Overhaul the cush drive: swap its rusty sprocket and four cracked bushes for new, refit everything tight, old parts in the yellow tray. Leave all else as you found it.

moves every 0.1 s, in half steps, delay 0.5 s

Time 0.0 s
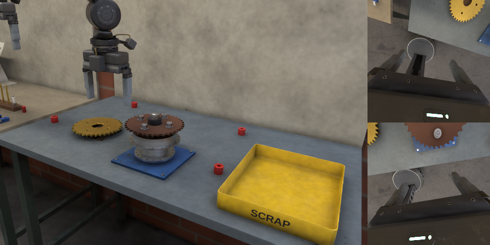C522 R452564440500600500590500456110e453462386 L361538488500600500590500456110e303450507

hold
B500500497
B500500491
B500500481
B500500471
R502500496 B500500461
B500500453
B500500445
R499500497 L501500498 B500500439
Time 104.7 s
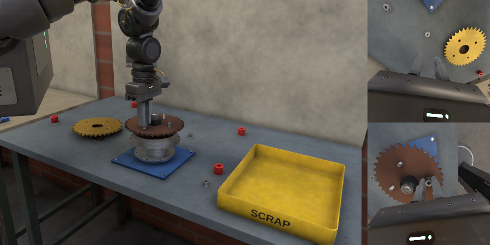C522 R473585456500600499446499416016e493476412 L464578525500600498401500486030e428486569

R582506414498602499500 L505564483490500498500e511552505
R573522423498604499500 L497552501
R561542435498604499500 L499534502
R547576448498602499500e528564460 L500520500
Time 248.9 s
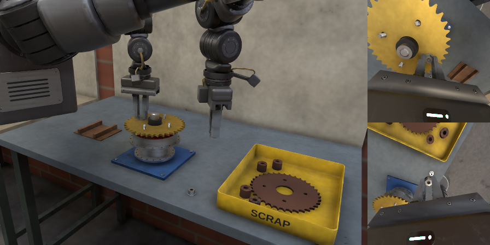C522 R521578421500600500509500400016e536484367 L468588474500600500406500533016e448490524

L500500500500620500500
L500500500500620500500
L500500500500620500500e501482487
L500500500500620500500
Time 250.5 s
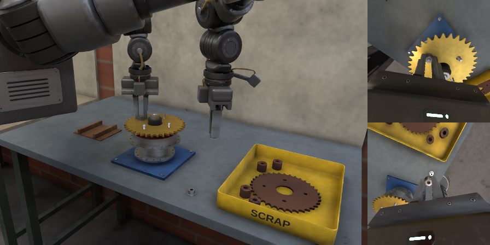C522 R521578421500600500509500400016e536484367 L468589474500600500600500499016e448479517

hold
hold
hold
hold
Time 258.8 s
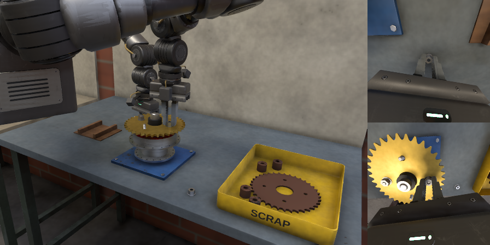C522 R492588461500600500592500460021e526493418 L466620520500600500428500569016e429513550

R500500500500384500500
R500500500500382500500
R500500500500378500500e494486504
R500498500500380500500
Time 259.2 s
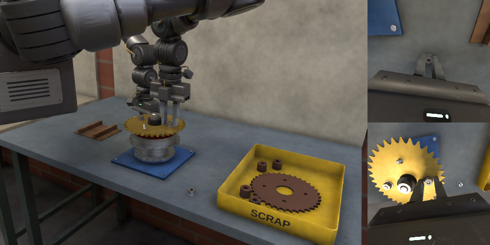C522 R492588461500600500592500460026e527494418 L467620520500600500428500569016e429513550

R500498500500380500500
R500500500500380500500e491482505
R500500500500378500500
R498500499500378500500
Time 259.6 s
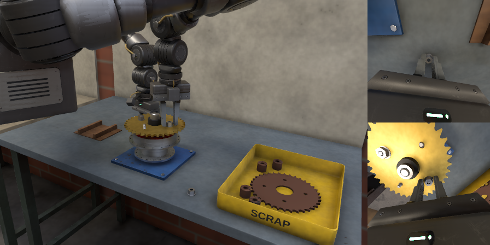C522 R492588461500600500592500540026e526491418 L467620520500600500428500569016e429513550

R498500499500378500500
R500500500500380500500e491484505
R500500500500380500500
R500498500500380500500
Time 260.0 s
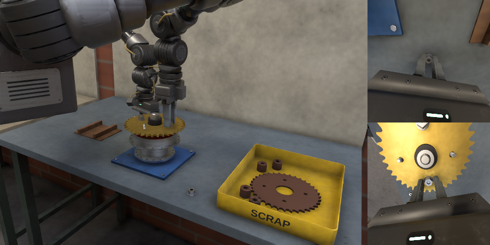C522 R492588461500600500528500596026e524488419 L467620520500600500428500569016e429513550

R500498500500380500500e492484503
R500500500499380502500
R500500500499378502500
R500500500500380500500e492484503
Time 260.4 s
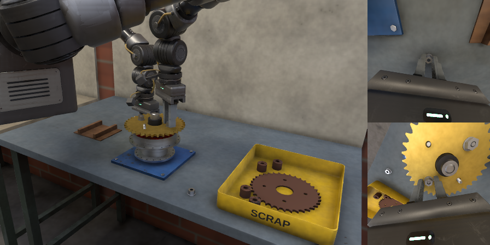C522 R492588461500600500445500583026e523485420 L467620520500600500428500569016e429513550

R500500500500380500500
R500500500500380500500
R500498500499380502500e489482504
R501500498499380502500
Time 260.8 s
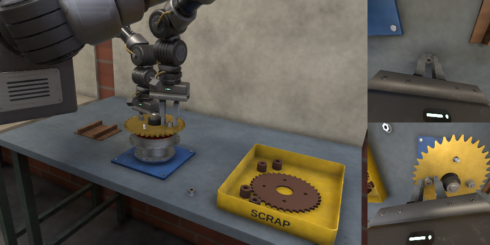C522 R492588461500600499401500511026e521482421 L467620520500600500428500569016e429513550

R500500500500380500500
R498500499500386500474
R500498500500426500500
hold
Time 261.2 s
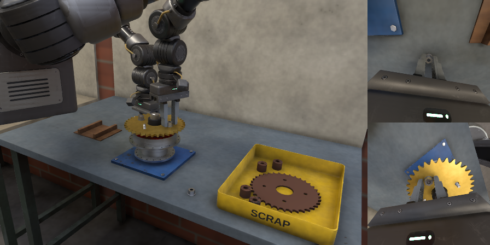C522 R492588461500600500428500431026e519480422 L467620520500600500428500569016e429513550

hold
hold
R500500500500500500500
hold
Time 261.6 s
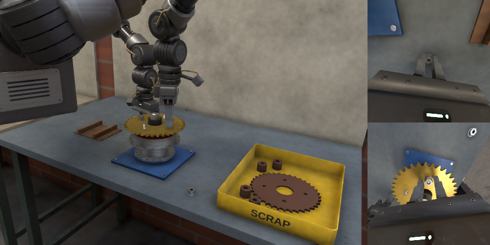C522 R492588461500600500501500400026e517477423 L467620520500600500428500569016e429513550

hold
R500500500500548500500e503502499 L500474500500488500500
R500500500502596501500 L500448500500474500500
R500500500502618501500 L500432500500444500500
R500500500500620500500e509512495 L498430499499416502500
R500500500500620500500 L494424504499402502500
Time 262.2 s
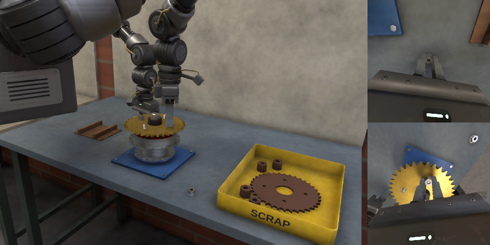C522 R492588461500600500506500400016e517476423 L467620520500600500428500569016e429513550

R500500500500618500500 L485418509499404502500
R500500500500618500500e509512495 L472404518500408500500e456440520
R500500500500620500500 L463394525500414500500e445426520
R500500500501620498500 L463406525499430502500e449422512
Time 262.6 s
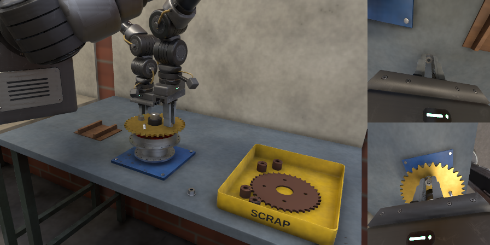C522 R492588461500600500444500417016e519478422 L466609520500600500411500546016e427508552

R500500500500620500500 L470430519499448502500e462436503
R500500500500620500500 L484460511499470502500
R500500500500618500500
R500500500500620500500e505514498
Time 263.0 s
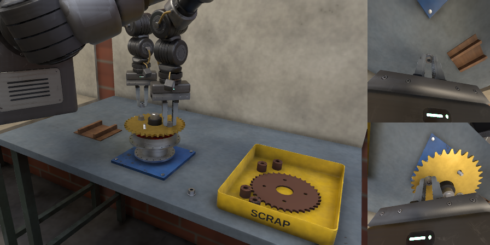C522 R492588461500600500401500488016e520481421 L463591523501600500402501479016e420498556

R500500500500620500500
R500500500500620500500
R500500500500620500500e505512498
R500500500500620500500
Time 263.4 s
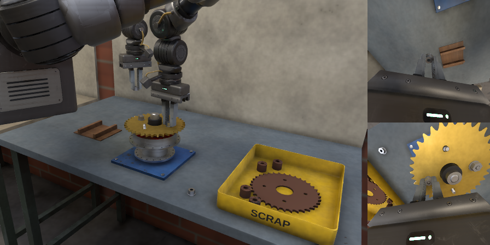C522 R492588461500600500427500568016e522484420 L457578526500600500414500449016e411486558

R500500500500620500500
R500500500500620500500
R500500500500620500500e502510501
R500500500500620500500
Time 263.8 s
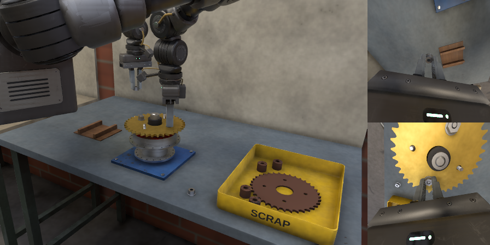C522 R492588461500600500504500600016e524487419 L458578526500600500414500449016e411486558

R500500500500618500500
R500500500500620500500
R500500500500612500510e503510499
R500500500500572500500
